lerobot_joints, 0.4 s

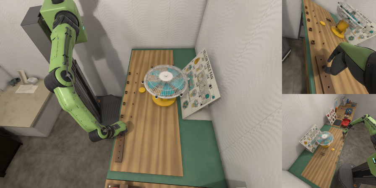R joints -60 81 57 52 55, 209 -618 64, 0 0 -100, 85 52 0, 11, tips 15 29 124, 15 65 125, 7 43 74, -10 40 66. Torso joints 821. Base. Camera 297 -998 887, 10 60 -79, 97 -25 -7
{"j1.pos": -60.1, "j2.pos": 81.4, "j3.pos": 56.5, "j4.pos": 51.9, "j5.pos": 55.0, "grip.pos": 11, "thumb_x.pos": 15.0, "thumb_y.pos": 28.7, "thumb_z.pos": 124.5, "index_x.pos": 15.0, "index_y.pos": 65.3, "index_z.pos": 125.4, "middle_x.pos": 6.5, "middle_y.pos": 43.2, "middle_z.pos": 74.3, "ring_x.pos": -9.8, "ring_y.pos": 40.4, "ring_z.pos": 65.9, "t1.pos": 821.4, "forward.pos": 0.0, "left.pos": 0.0, "turn_left.pos": 0.0}

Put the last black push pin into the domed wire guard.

{"j1.pos": -60.1, "j2.pos": 81.4, "j3.pos": 56.5, "j4.pos": 51.9, "j5.pos": 55.1, "grip.pos": 96, "thumb_x.pos": 14.9, "thumb_y.pos": -12.4, "thumb_z.pos": 123.4, "index_x.pos": 22.0, "index_y.pos": 102.3, "index_z.pos": 125.3, "middle_x.pos": 3.7, "middle_y.pos": 102.7, "middle_z.pos": 125.9, "ring_x.pos": -9.8, "ring_y.pos": 40.4, "ring_z.pos": 65.3, "t1.pos": 821.4, "forward.pos": 0.0, "left.pos": 0.0, "turn_left.pos": 0.0}
